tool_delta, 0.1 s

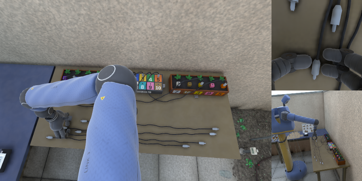R -434 922 156, 1 99 -15, 4 -15 -99, 17, tips 0 -20 158, 15 19 160, -15 19 160. Base. Camera 927, -1 91 41, 100 1 0

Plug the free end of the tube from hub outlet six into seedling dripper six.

R500500501500500500493t500503500i500496500m500495500 B500500500
